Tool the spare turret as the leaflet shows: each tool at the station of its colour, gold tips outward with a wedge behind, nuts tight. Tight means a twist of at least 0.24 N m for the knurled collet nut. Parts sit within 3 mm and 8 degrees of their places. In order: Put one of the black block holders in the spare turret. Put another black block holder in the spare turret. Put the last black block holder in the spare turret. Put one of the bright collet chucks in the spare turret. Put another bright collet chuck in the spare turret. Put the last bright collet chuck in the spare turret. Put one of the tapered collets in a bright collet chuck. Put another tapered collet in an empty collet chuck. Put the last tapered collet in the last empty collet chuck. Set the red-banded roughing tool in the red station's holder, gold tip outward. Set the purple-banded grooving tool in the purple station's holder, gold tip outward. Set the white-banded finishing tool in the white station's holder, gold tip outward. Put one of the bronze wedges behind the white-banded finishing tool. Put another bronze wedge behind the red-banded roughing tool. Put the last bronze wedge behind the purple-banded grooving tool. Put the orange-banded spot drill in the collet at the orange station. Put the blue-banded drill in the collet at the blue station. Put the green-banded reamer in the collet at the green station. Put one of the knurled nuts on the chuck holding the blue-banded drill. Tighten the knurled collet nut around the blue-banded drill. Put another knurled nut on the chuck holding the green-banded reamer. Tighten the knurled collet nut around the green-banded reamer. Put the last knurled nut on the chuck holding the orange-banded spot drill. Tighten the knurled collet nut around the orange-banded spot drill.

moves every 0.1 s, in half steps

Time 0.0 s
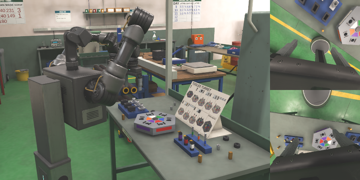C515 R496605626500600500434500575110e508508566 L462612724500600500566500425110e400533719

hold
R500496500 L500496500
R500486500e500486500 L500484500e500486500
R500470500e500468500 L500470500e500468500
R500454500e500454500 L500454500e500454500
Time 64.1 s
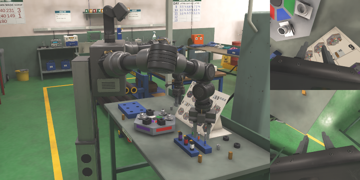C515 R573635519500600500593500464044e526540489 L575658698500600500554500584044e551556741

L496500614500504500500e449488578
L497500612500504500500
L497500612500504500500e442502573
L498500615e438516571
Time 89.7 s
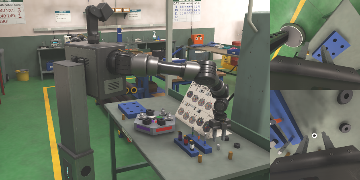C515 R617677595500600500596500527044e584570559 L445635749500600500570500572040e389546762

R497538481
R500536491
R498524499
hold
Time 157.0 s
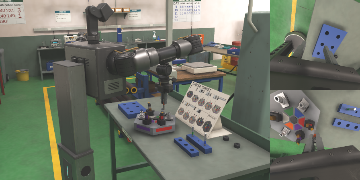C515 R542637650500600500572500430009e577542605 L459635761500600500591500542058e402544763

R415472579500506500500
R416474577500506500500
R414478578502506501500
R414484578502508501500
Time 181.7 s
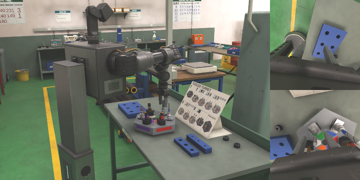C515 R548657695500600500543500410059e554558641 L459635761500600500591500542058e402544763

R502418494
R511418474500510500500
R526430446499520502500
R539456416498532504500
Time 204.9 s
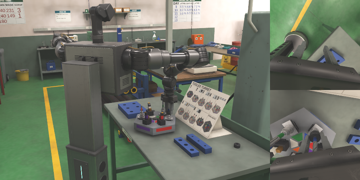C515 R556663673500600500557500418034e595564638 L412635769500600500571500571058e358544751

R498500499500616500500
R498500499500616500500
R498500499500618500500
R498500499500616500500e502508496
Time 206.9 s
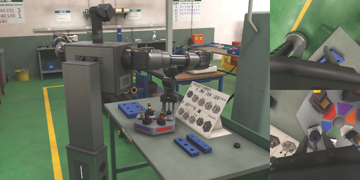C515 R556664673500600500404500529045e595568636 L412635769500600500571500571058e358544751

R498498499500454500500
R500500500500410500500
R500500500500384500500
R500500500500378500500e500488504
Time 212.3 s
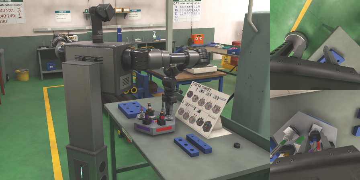C515 R556664673500600500536500407035e595565637 L412635769500600500571500571058e358544751

R498500499498626499500e498504504
R499500497498626499500
R499500497500624500500
R498500499498624499500
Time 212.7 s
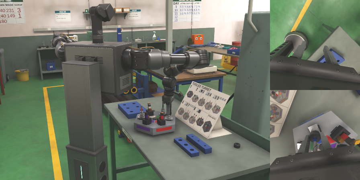C515 R556664673500600501464501407035e595566637 L412635769500600500571500571058e358544751

R498500499498624499500e498506504
R498500499500626500500
R498500499500626500500
R500500500500626500500
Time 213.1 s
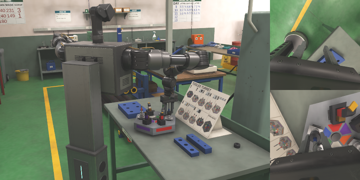C515 R556664673501600500404501474035e595568637 L412635769500600500571500571058e358544751

R500500500500624500500e502506496
R500500500500600500500
R500500500500556500500
hold
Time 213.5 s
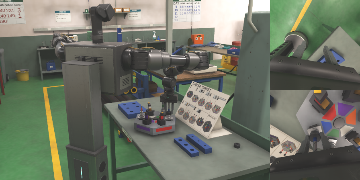C515 R556664673500600500404500529035e595569636 L412635769500600500571500571058e358544751

hold
hold
R500500500500498500511
hold
hold
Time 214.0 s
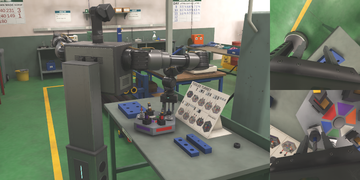C515 R556664673500600500404500529046e595569636 L412635769500600500571500571058e358544751

hold
R498500499500476500500
R498500499500432500500
R500498500500394500500e501488503
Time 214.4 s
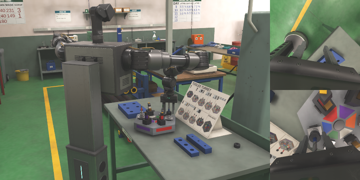C515 R556664673500600500402500519046e595569636 L412635769500600500571500571058e358544751

R500498500500378500500
R500498500500376500500
R501500498500378500500e498492504
R500500500500378500500
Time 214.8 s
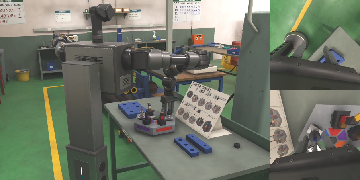C515 R556664673500600500424500435046e595567637 L412635769500600500571500571058e358544751

R500500500500376500500
R500500500500376500500e497488507
R501500498500376500500
R500500500500376500500
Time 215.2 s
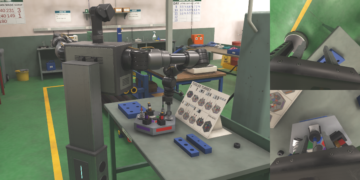C515 R556664673500600500487500401046e595565638 L412635769500600500571500571058e358544751

R500500500500378500500
R500500500500376500500
R501500498500376500500e498488506
R501500498500378500500
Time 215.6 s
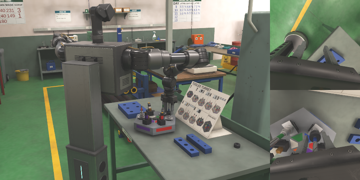C515 R556664673500600500571500430046e595564638 L412635769500600500571500571058e358544751

R500498500500376500500
R500500500500376500500
R500500500500376500500e498490506
R500500500500376500500
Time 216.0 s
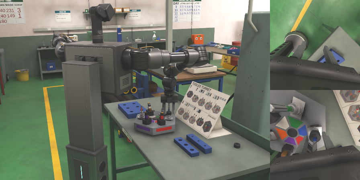C515 R556664673500600500600500505046e595562639 L412635769500600500571500571058e358544751

R500500500500376500500
R500500500500376500500e499488506
R500498500500376500500
R500498500500378500500
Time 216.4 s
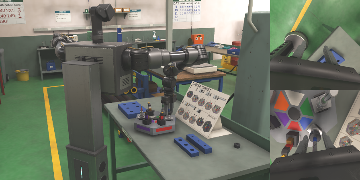C515 R556664673500600500563500577046e594560641 L412635769500600500571500571058e358544751

R500498500500376500500
R500500500500376500500e497488507
R500500500500376500500
R500500500500402500500
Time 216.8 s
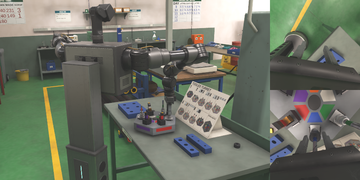C515 R556664673500600500485500599046e594558642 L412635769500600500571500571058e358544751

R500500500498446499500
R500500500
hold
hold
hold
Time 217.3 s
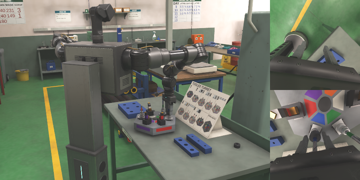C515 R556664673501600500463501593046e593558642 L412635769500600500571500571058e358544751

R500500500499500502460
R500500500500500500460
R500500500502500501460
R498500499500500500462
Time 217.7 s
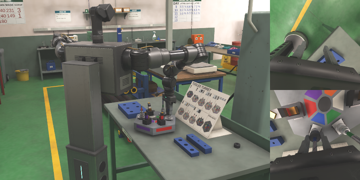C515 R556664673501600500462500593035e593558642 L412635769500600500571500571058e358544751

hold
hold
R498500499502508501500
R498500499500546500500
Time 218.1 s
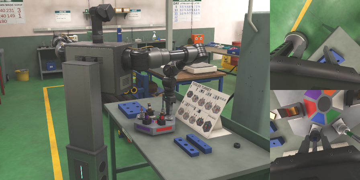C515 R556664673500600500466500594034e593558642 L412635769500600500571500571058e358544751

R498500499500588500500
R498500499500614500500e503508497
R498500499502620501500
R498500499500620500500
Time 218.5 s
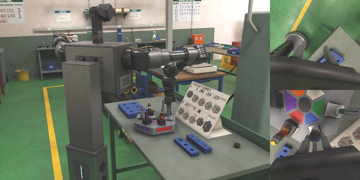C515 R556664673500600500538500592034e594560641 L412635769500600500571500571058e358544751

R498500499500620500500e504506495
R500500500500622500500
R500500500501622498500
R500500500501622498500
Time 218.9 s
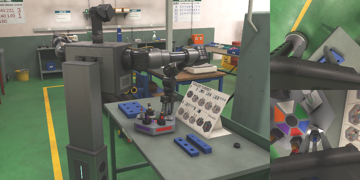C515 R556664673500600500593500536034e594561640 L412635769500600500571500571058e358544751

R500500500501622498500e502510496
R500500500500622500500
R500500500500620500500e502506496
R500500500500622500500
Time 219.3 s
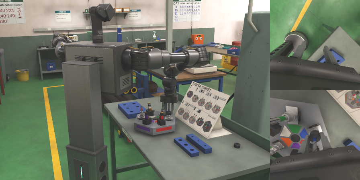C515 R556664673500600500594500467034e595563638 L412635769500600500571500571058e358544751

R500500500498622499500
R500500500498620499500e500506500
R501500498498620499500
R501500498501622498500
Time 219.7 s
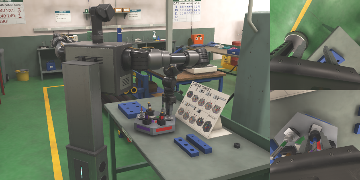C515 R556664673500600500541500409034e595565638 L412635769500600500571500571058e358544751

R501500498500622500500e499508497
R501500498498620499500
R500500500498622499500
R498500499500622500500
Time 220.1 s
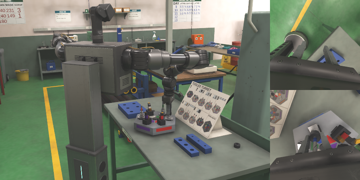C515 R556664673501600500452500412034e595567637 L412635769500600500571500571058e358544751

R498500499500622500500e501506498
R498500499500620500500
R498500499499620502500
R498500499499622502500e502506494
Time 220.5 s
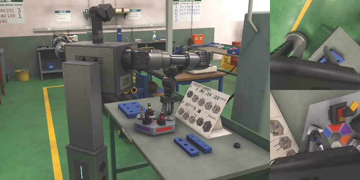C515 R556664673501600500404501473034e595568637 L412635769500600500571500571058e358544751

R498500499500616500500
R499500497500588500500
R499500497500550500500
R498500499500522500500
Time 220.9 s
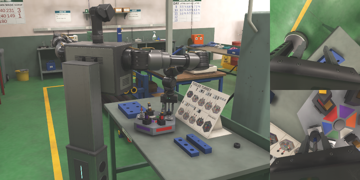C515 R556664673500600500403500523035e595569636 L412635769500600500571500571058e358544751

R500500500500508500500
hold
hold
R499500502500504500524
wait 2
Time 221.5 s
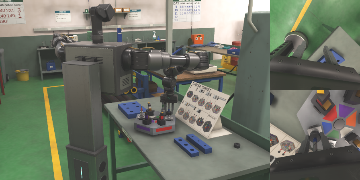C515 R556664673500600500403500524037e595569636 L412635769500600500571500571058e358544751

R500500500
R500500500500500500500
hold
R501488498
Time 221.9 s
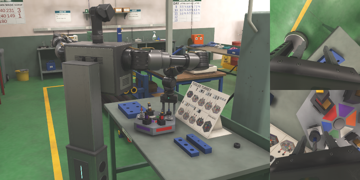C515 R556664673500600500403500525058e595569636 L412635769500600500571500571058e358544751

R501466498
R500434500e504438502
R500406500e502412501 Le502500501
R503396497500496500500e501398494
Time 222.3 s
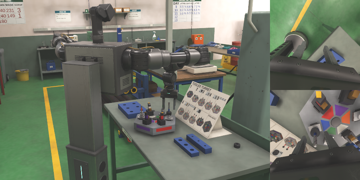C515 R556656673500600500403500524058e596560636 L412635769500600500571500571058e358544751

R512406488500490500500e505408474
R534434471500476500500e512436447
R561466450500456500500e522472414
R582496431497440501500
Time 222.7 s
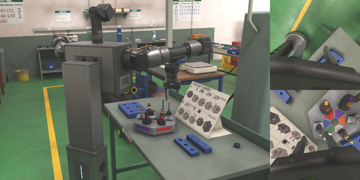C515 R561639668500600500400500509058e598547626 L411635769500600500571500571058e358544751

R592514424500434500500
R592522424500432500500
R592524424500430500500
R589524425498430499500
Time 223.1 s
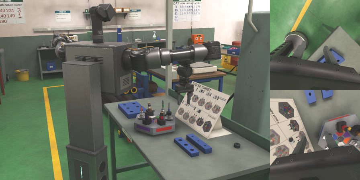C515 R577642656500600500405500470058e602551603 L412635769500600500571500571058e358544751

R592526424499430497500
R591526426501432498500
R592524424500430500500
R592524424500430500500
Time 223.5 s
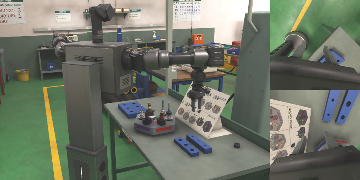C515 R597647639499600500432500427058e601556583 L412635769500600500571500571058e358544751

R591524426501430498500
R591524426501430498500
R591524426499430497500
R591524426499430497500
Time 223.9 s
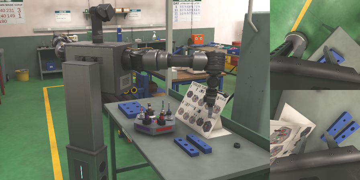C515 R615652624499600500472500404058e598560572 L412635769500600500571500571058e358544751

R593526427501430498500
R591532426501432498500
R589540430500432500500
R583552434498436499500
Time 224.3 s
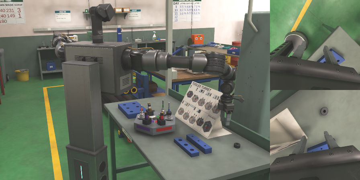C515 R632658610499600500517500401058e597561569 L412635769500600500571500571058e358544751

R576564441501442498500
R559576454501454498500
R540578469501468498500
R522570485499482497500
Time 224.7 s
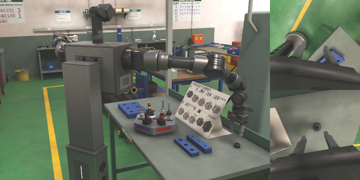C515 R644672600499600500547500412058e599566577 L412635769500600500571500571058e358544751

R509552495
R499532502
R497514503
R499504502
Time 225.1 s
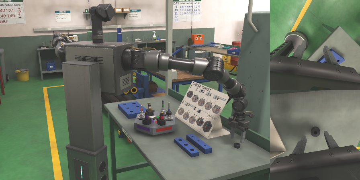C515 R646679599500600500550499413058e600570581 L412635769500600500571500571058e358544751

hold
hold
R501514498
R502528496501498503500
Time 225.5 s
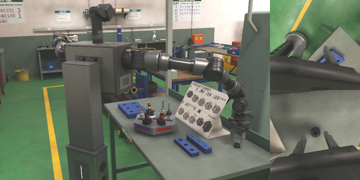C515 R646680600501600500550500413058e600570582 L412635769500600500571500571058e358544751

R502542496e496540518
R500542500e498538519
R498528499e498522510
R500510500
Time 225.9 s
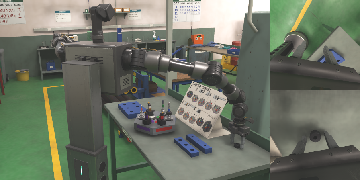C515 R646688599499600500550500414058e600576586 L412635769500600500571500571058e358544751

hold
hold
hold
R500500500500500500460
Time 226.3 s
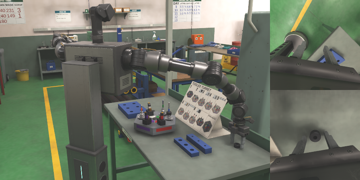C515 R646688599499600500550500414058e600576586 L412635769500600500571500571058e358544751

R500500500500500500460
R500500500500500500460
R500500500500500500462
hold
